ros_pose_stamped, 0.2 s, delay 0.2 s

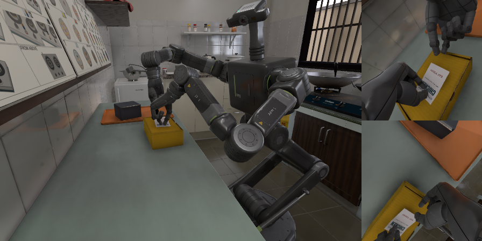R 505 -79 931, -8 70 -71, -5 -72 -69, 5, tips 15 33 124, 15 61 125, 7 43 74, -10 40 66, -21 39 60. L 507 27 899, -4 -8 -100, -87 50 -1, 0, tips 15 -38 124, 16 -55 125, 6 -43 74, -10 -40 66, -21 -39 59. Base. Camera 669 782 1169, -29 -90 -33, -95 31 -1
right_pose: {position: {x: 0.5054, y: -0.0785, z: 0.9306}, orientation: {x: -0.926, y: 0.010, z: 0.046, w: 0.376}}
right_gripper: {position: 0.0047}
right_thumb: {thumb_x: 0.0152, thumb_y: 0.0327, thumb_z: 0.1241}
right_index: {index_x: 0.0154, index_y: 0.0614, index_z: 0.1253}
right_middle: {middle_x: 0.0066, middle_y: 0.0433, middle_z: 0.0738}
right_ring: {ring_x: -0.0097, ring_y: 0.0402, ring_z: 0.0661}
right_little: {little_x: -0.0210, little_y: 0.0388, little_z: 0.0599}
left_pose: {position: {x: 0.5067, y: 0.0270, z: 0.8986}, orientation: {x: 0.502, y: -0.864, z: 0.027, w: 0.037}}
left_gripper: {position: 0.0000}
left_thumb: {thumb_x: 0.0154, thumb_y: -0.0380, thumb_z: 0.1238}
left_index: {index_x: 0.0162, index_y: -0.0551, index_z: 0.1250}
left_middle: {middle_x: 0.0065, middle_y: -0.0434, middle_z: 0.0742}
left_ring: {ring_x: -0.0097, ring_y: -0.0402, ring_z: 0.0659}
left_little: {little_x: -0.0209, little_y: -0.0391, little_z: 0.0593}
base: {forward: 0.0000, left: 0.0000, turn_left: 0.000}

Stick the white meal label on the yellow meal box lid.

right_pose: {position: {x: 0.5024, y: -0.1238, z: 0.9518}, orientation: {x: -0.934, y: -0.132, z: 0.038, w: 0.329}}
right_gripper: {position: 0.0241}
right_thumb: {thumb_x: 0.0152, thumb_y: 0.0192, thumb_z: 0.1241}
right_index: {index_x: 0.0154, index_y: 0.0748, index_z: 0.1253}
right_middle: {middle_x: 0.0066, middle_y: 0.0435, middle_z: 0.0735}
right_ring: {ring_x: -0.0098, ring_y: 0.0404, ring_z: 0.0659}
right_little: {little_x: -0.0207, little_y: 0.0387, little_z: 0.0599}
left_pose: {position: {x: 0.5063, y: 0.0039, z: 0.9062}, orientation: {x: 0.502, y: -0.864, z: 0.021, w: 0.038}}
left_thumb: {thumb_x: 0.0155, thumb_y: -0.0376, thumb_z: 0.1244}
left_index: {index_x: 0.0163, index_y: -0.0564, index_z: 0.1259}
left_middle: {middle_x: 0.0065, middle_y: -0.0435, middle_z: 0.0746}
left_ring: {ring_x: -0.0097, ring_y: -0.0402, ring_z: 0.0661}
left_little: {little_x: -0.0210, little_y: -0.0391, little_z: 0.0599}
base: {forward: 0.0000, left: 0.0001, turn_left: 0.000}
